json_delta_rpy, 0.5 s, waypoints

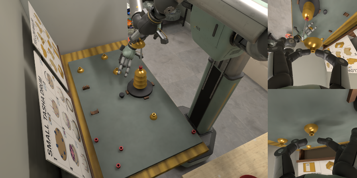R 517 -215 950, 52 -8 -85, 21 98 4, 25, tips 0 -22 129, 23 102 129, 0 20 131, -23 102 129. L 481 6 1256, 17 -50 -85, 94 35 -2, 10, tips 0 16 129, 23 -79 145, 0 -12 131, -23 -77 145. Base. Camera 731 629 1680, -23 -63 -74, -94 34 0

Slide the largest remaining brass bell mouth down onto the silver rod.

{"right": {"position": {"x": 0.0, "y": -0.5, "z": -0.3}, "grip": 0.19, "index": {"index_x": 0.0, "index_y": 0.1, "index_z": -0.1}, "middle": {"middle_x": 0.0, "middle_y": -0.3, "middle_z": -0.1}, "ring": {"ring_x": 0.0, "ring_y": -0.8, "ring_z": 0.7}}, "left": {"position": {"x": -30.5, "y": -40.6, "z": 10.5}, "rotation": {"roll": 0.1, "pitch": 0.0, "yaw": -4.4}, "grip": 0.00, "thumb": {"thumb_x": 0.0, "thumb_y": -7.6, "thumb_z": -4.0}, "index": {"index_x": 0.0, "index_y": 1.5, "index_z": 0.8}, "middle": {"middle_x": 0.0, "middle_y": 11.9, "middle_z": -6.5}, "ring": {"ring_x": 0.0, "ring_y": -0.1, "ring_z": -0.1}}, "base": {"forward": 0.1, "left": 0.2, "turn_left": 0.0}}
